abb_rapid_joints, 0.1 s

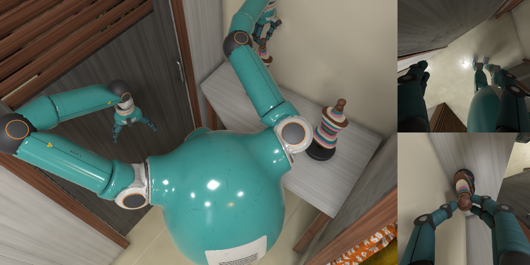R joints 122 8 115 63 -109 -96 -154, 552 -347 323, 0 0 -100, -34 94 0, 22, tips 0 -19 146, 12 20 147, -12 19 147. L joints -6 140 33 137 -53 66 -29, 267 246 277, 6 8 -100, 6 -100 -8, 126, tips 0 75 145, 12 -74 147, -12 -74 147. Torso joints 485. Base. Camera -373 57 1113, 56 -4 -82, -22 -97 -10
T_ROB_R: MoveAbsJ [122.0,7.7,114.8,63.2,-108.7,-96.3,-154.2], vmax, fine, tool0;
T_ROB_R: g_MoveTo 21.5;
T_ROB_R: Set_thumb [0.0,-19.5,145.7];
T_ROB_R: Set_index [11.5,19.6,146.7];
T_ROB_R: Set_middle [-11.5,18.7,146.9];
T_ROB_L: MoveAbsJ [-6.1,139.7,32.6,136.9,-52.5,65.5,-28.8], vmax, fine, tool0;
T_ROB_L: g_MoveTo 126.1;
T_ROB_L: Set_thumb [0.0,75.1,145.4];
T_ROB_L: Set_index [11.5,-74.1,146.5];
T_ROB_L: Set_middle [-11.5,-74.1,146.5];
Set_torso [484.7];
Set_base [0.0,0.0,0.0];

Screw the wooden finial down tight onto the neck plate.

T_ROB_R: MoveAbsJ [121.4,7.3,113.4,63.5,-107.5,-97.0,-143.6], vmax, fine, tool0;
T_ROB_R: g_MoveTo 4.5;
T_ROB_R: Set_thumb [0.0,-10.0,141.7];
T_ROB_R: Set_index [11.5,13.3,144.2];
T_ROB_R: Set_middle [-11.5,11.8,144.4];
T_ROB_L: MoveAbsJ [-6.0,139.7,32.6,136.9,-52.5,65.6,-28.8], vmax, fine, tool0;
Set_base [0.2,0.2,0.0];
